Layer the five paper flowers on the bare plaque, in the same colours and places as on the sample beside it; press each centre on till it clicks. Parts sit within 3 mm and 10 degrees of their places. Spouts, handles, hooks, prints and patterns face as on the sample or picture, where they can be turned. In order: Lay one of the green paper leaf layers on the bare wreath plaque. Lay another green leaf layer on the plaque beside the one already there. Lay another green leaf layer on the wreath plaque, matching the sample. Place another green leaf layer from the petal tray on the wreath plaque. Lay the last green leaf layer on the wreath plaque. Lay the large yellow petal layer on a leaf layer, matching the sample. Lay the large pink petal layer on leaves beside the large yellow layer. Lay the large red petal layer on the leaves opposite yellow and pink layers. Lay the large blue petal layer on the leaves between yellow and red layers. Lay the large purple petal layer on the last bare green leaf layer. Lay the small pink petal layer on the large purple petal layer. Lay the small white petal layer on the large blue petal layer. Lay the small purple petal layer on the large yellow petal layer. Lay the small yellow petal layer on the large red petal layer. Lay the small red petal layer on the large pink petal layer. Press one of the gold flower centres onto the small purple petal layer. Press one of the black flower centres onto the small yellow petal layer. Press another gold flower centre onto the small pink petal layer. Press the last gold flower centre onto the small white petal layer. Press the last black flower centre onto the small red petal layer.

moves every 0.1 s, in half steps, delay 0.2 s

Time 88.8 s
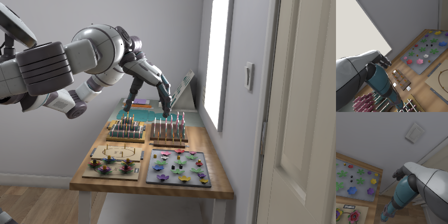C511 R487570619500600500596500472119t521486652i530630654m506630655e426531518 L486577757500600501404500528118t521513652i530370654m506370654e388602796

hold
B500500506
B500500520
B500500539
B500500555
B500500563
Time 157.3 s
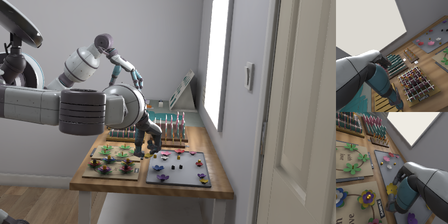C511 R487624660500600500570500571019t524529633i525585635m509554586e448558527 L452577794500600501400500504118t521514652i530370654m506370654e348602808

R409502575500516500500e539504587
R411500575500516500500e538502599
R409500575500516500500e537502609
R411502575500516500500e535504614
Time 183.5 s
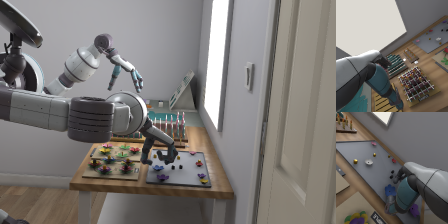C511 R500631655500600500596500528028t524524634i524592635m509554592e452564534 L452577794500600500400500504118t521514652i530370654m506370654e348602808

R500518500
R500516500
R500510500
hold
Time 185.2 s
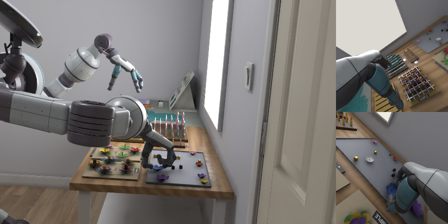C511 R500635655500600500596500528021t524528633i525585635m509554591e452567534 L452577794500600500400500504118t521514652i530370654m506370654e348603808

R502478500m500500498e500482498
R498460502e502472504
R492448507m500500499e502466504
R477452521500496500500
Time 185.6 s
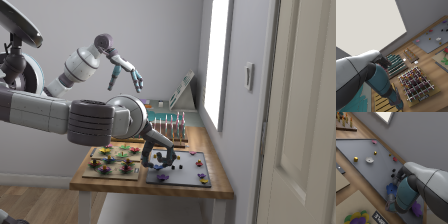C511 R500633655500600500596500528019t524529633i525585635m509554587e452566534 L453577794500600500400500504118t521514652i530370654m506370654e348603808

R460466538500492500500
R443484555498490500500
R432494566498488500500e523494548
R425498572500488502500e525494556
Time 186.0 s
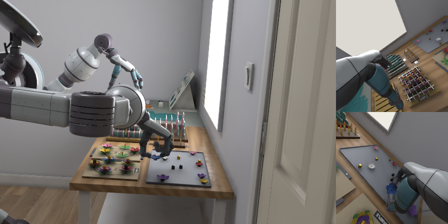C511 R496624659500600500595500531019t524529634i525585635m509554586e453560536 L452577794500600501400500504118t521514652i530370654m506370654e348602808

R426500570500488502500e523498556
R426498570500486500500e522500561
R426500570500486500500e522500563
R428504566500488500500e520502561
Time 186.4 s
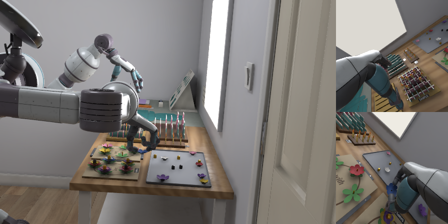C511 R482623672500600500592500538019t524529634i525585635m509554586e458560546 L452577794500600500400500504118t521514652i530370654m506370654e348602808

R438504558500488500500e516502557
R451506545502490502500e511506545
R466512530
R483510517
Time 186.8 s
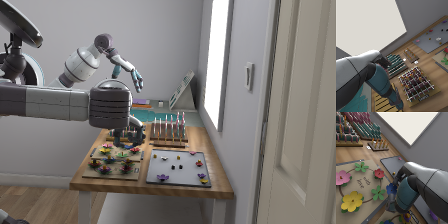C511 R468624686500600500589500546019t524529634i525585635m509554586e462560559 L453577794500600501400500504118t521514652i530370654m506370654e348602808

R492512507500498500500
R498508502
R500506500
hold
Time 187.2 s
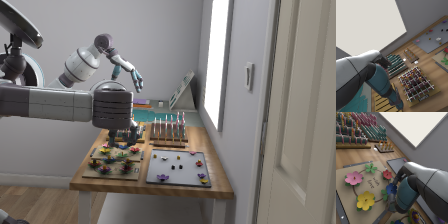C511 R463626690500600500587500549019t524529634i525585635m509554586e463561563 L453577794500600501400500504118t521514652i530370654m506370654e348603808

hold
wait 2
R500500500500502500500
R502502498500504500500
R502504498
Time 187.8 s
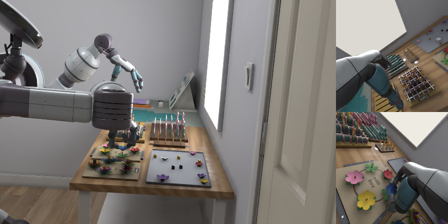C511 R463627690500600500587500549019t524529634i525585635m509554586e463562563 L452577794500600500400500504118t521514652i530370654m506370654e348603808

R502506500
R500508500
R500510500
R500510500
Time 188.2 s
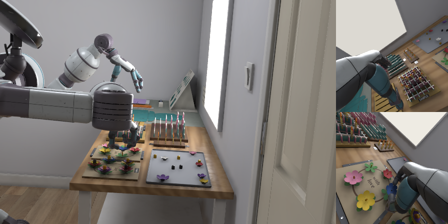C511 R463627690500600500588500548019t524529634i525585635m509554586e463563563 L452577794500600500400500504118t521514652i530370654m506370654e348603808

R500512500
R500512500
R500512500
R500510500
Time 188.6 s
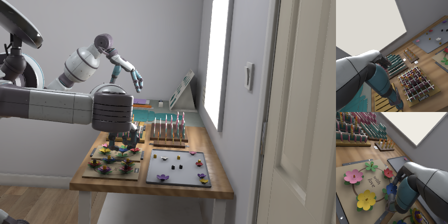C511 R463629690500600500588500548019t524529634i525584635m509554586e463564563 L452577794500600500400500504118t521514652i530370654m506370654e348603808

R500510500
R500508500
hold
R500502500
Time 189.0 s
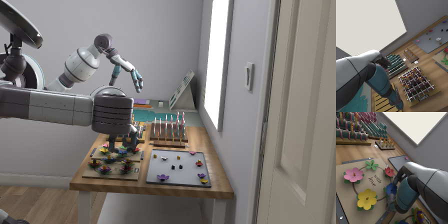C511 R463631690500600500588500548019t524529634i525584635m509554586e463566563 L452577794500600500400500504118t521514652i530370654m506370654e348603808

hold
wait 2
Ri500499500
Rt500499500i500501500
hold
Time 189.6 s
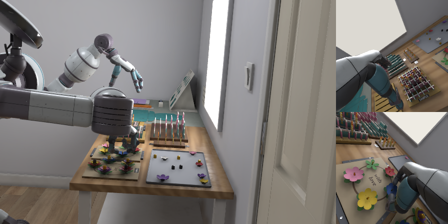C511 R463632690500600500588500548019t524529634i525584635m509554586e463566564 L452577794500600500400500504118t521514652i530370654m506370654e348603808

Rt500498500i500501500
Rt500497500i499504500m500500502
Rt500495500i499507500m500500505
Rt500497500m500500505
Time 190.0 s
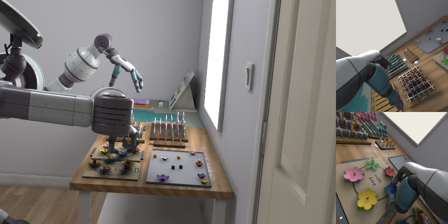C511 R463632690500600500588500548021t524528633i525586635m509554586e463566563 L452577794500600500400500504118t521514652i530370654m506370654e348603808

Rm500500504
hold
R500498500m500500502e500488502
R500490500e500486502
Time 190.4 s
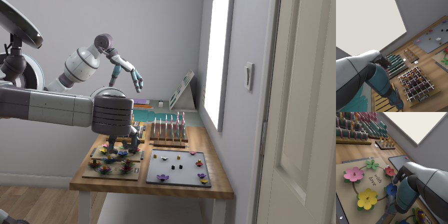C511 R463632690500600500588500548028t524524633i524592635m509554591e463566563 L452577794500600500400500504118t521514652i530370654m506370654e348603808

R500482500
R502476494500502500500
R511472485500504500500
R524476461500510500500
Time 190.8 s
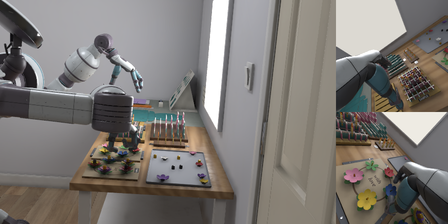C511 R463630690500600500588500548028t524524633i524592635m509554593e463564564 L452577794500600500400500504118t521514652i530370654m506370654e348603808

R540486440500516500500e485486445
R551494423500520500500e480490431
R557498415500520500500e476494428
R560502412500522500500e473500422
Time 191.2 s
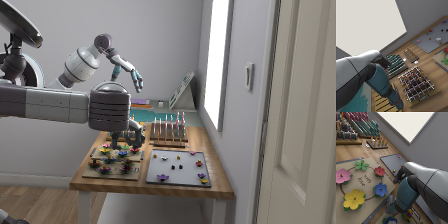C511 R469626681500600500591500540028t524524633i524592635m509554593e461562557 L452577794500600500400500504118t521514652i530370654m506370654e348603808

R560500412500522500500e470498428
R560498412498522500500e470496430
R558500411498522500500e470498434
R560500412498522500500e470498440
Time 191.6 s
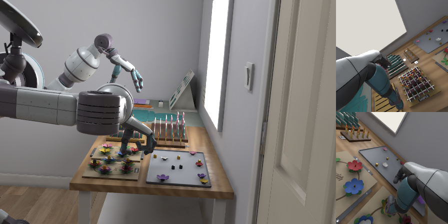C511 R481626663500600501596500526028t524524633i524592635m509554593e456561542 L453577794500600500400500504118t521514652i530370654m506370654e348602808

R560500412498522500500e469498444
R558500411500522498500e467498446
R557500413500522498500e469500450
R551504421500520500500e473502458
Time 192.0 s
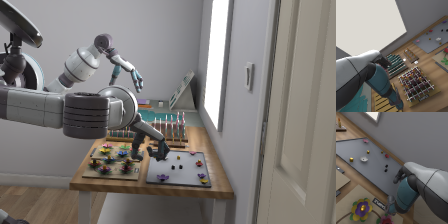C511 R493625645499600500599501511028t524524633i524592635m509554593e449561529 L452577794500600500400500504118t521514652i530370654m506370654e348603808

R544510435498518500500e480504469
R533516454498512500500
R520520471498508500500
R511518487
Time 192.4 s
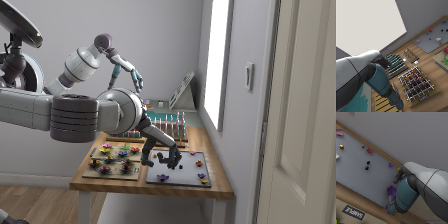C511 R503627630500600500600500498028t524524633i524592635m509554593e444561520 L452577794500600500400500504118t521514652i530370654m506370654e348603808

R504516494
R500512498
R500506500
hold
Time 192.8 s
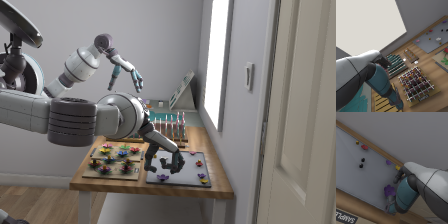C511 R505630627500600500600500495028t524524633i524592635m509554593e443563519 L452577794500600500400500504118t521514652i530370654m506370654e348603808

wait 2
R500506500
R500510502
R500518502
R500520502
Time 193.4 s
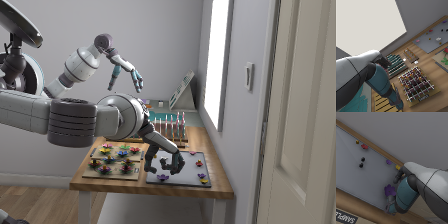C511 R505631627500600500600500495028t524524633i524592635m509554593e443564519 L452577794500600500400500504118t521514652i530370654m506370654e348603808

R500518500
R500510500
hold
hold
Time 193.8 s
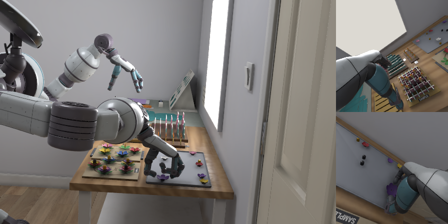C511 R505635628500600500600500495028t524524633i524592635m509554593e443566519 L452577794500600500400500504118t521514652i530370654m506370654e348603808

hold
Rt500503500i501497500
Rt500504500i501495500
Rt500505500
Rt500504500i500495500
Rt500503500i500496500
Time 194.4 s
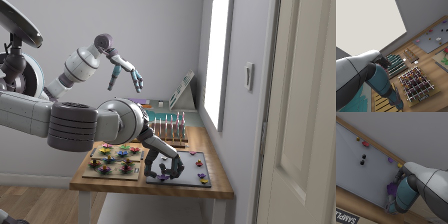C511 R505635628500600500600500495025t524526634i525590635m509554593e443566519 L452577794500600500400500504118t521514652i530370654m506370654e348603808

Rt500498500i500499500
R500502500t500499499i500499499m500500498
Rm500500496e498494498
Rt500502499i500498499
